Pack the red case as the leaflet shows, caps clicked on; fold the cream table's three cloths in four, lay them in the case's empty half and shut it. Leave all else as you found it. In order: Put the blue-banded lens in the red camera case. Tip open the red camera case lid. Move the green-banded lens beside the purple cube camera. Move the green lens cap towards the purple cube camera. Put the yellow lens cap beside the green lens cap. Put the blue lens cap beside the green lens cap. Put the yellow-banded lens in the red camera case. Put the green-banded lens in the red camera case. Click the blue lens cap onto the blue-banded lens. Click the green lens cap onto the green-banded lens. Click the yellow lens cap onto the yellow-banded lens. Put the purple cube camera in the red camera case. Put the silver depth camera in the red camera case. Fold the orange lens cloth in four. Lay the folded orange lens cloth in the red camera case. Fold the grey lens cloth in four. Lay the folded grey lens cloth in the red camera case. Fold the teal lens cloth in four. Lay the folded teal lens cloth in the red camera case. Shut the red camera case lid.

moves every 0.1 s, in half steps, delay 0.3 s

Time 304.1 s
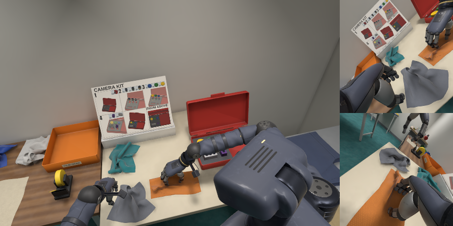C540 R488737402497600499401497485049t515515624i521579626m504579625r488579622l472582609e589667414 L426709370499600503504503400045t515483624i521423626m504423625r487422622l472420610e412658265

R501506502
R500508500
R499508498
R500508500
R502510499
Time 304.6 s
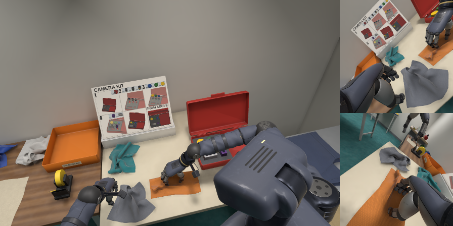C540 R488738402497600499401497485049t515515624i521579626m504579625r488579622l472582609e589668414 L426709370499600503504503400045t515483624i521423626m504423625r487422622l472420610e412658266

hold
hold
Rt501504500i500498500m500499500r500494500l501493500
R500508500t501510499i500495499m500497499
Rt502516498i500492499m500495499
